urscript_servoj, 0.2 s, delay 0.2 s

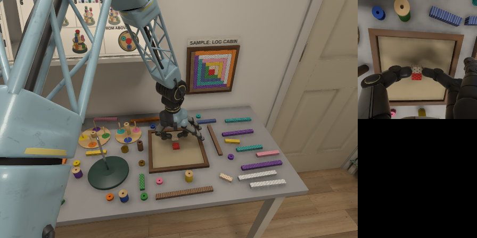R joints -11 50 -13 108 34 17 39, 727 12 43, 15 0 -99, 37 -93 6, 22, tips 0 -24 158, 30 115 164, 0 20 160, -30 115 165. Torso joints 541. Camera 92 -165 679, 75 19 -63, 25 -97 1
servoj([-0.1970, 0.8740, -0.2257, 1.8832, 0.5999, 0.2943, 0.6790])
rq_move(219)
set_thumb([0.000, -0.024, 0.158])
set_index([0.030, 0.115, 0.164])
set_middle([0.000, 0.020, 0.160])
set_ring([-0.030, 0.115, 0.165])
set_torso([0.541])

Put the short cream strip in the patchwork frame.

servoj([-0.1695, 0.8737, -0.1951, 1.8922, 0.6098, 0.2612, 0.6567])
rq_move(224)
set_thumb([0.000, -0.023, 0.157])
set_index([0.030, 0.115, 0.165])
set_middle([0.000, 0.018, 0.159])
